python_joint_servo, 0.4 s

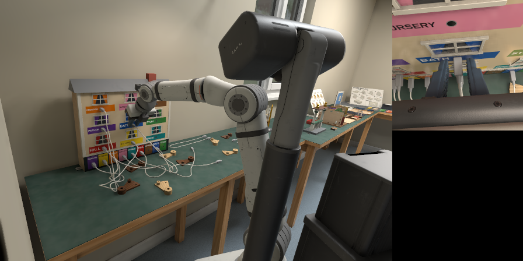R joints -36 14 86 -13 39 18, 606 356 949, 61 27 -74, 41 -91 1, 24. Torso joints 194. Base. Camera -331 391 1246, 89 -32 -32, -31 -95 9
arm.servo_j([-0.625, 0.244, 1.502, -0.221, 0.685, 0.318])
arm.gripper.move(0.024)
torso.move(0.194)
base.move(0.000, 0.000, 0.000)

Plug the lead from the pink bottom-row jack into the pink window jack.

arm.servo_j([-0.674, 0.155, 1.524, -0.363, 0.829, 0.572])
